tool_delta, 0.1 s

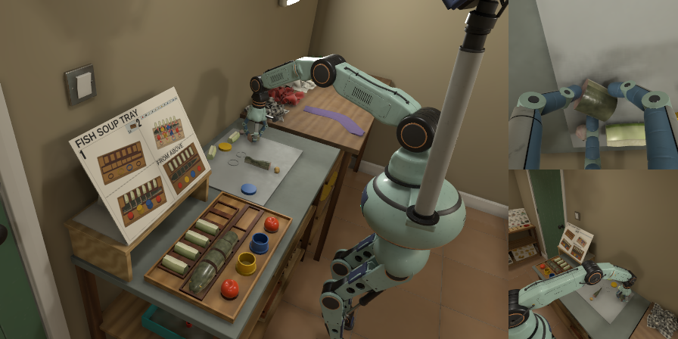R 96 850 1528, -1 100 0, -85 -1 -53, 41, tips 0 -25 146, 27 14 146, -27 14 147. Base. Camera 885, 6 56 83, 99 -11 0

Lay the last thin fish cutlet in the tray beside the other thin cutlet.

R500500500500500500484t500505497i488495496m513495496 B500500500
